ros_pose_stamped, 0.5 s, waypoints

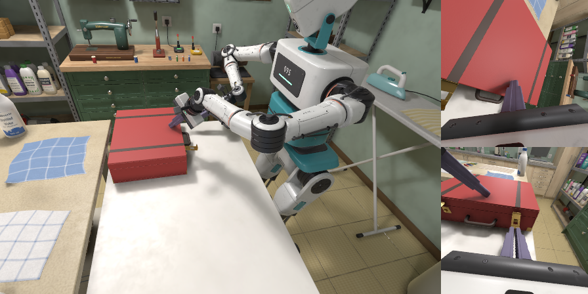R 461 -219 65, 87 -2 -49, -2 -100 0, 6. L 565 -113 118, 42 -52 -74, 46 -58 67, 0. Base. Camera 618 729 681, -24 -74 -63, -96 26 7
right_pose: {position: {x: 0.4609, y: -0.2186, z: 0.0653}, orientation: {x: 0.864, y: -0.011, z: 0.503, w: 0.005}}
right_gripper: {position: 0.0058}
left_pose: {position: {x: 0.5646, y: -0.1130, z: 0.1178}, orientation: {x: 0.881, y: 0.307, z: 0.120, w: 0.339}}
left_gripper: {position: 0.0000}
base: {forward: 0.0000, left: 0.0000, turn_left: 0.000}

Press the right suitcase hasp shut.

right_pose: {position: {x: 0.4688, y: -0.2185, z: 0.0626}, orientation: {x: 0.865, y: -0.012, z: 0.502, w: 0.004}}
right_gripper: {position: 0.0029}
left_pose: {position: {x: 0.5646, y: -0.1131, z: 0.1139}, orientation: {x: 0.882, y: 0.308, z: 0.119, w: 0.336}}
left_gripper: {position: 0.0011}
base: {forward: -0.0001, left: 0.0000, turn_left: 0.000}
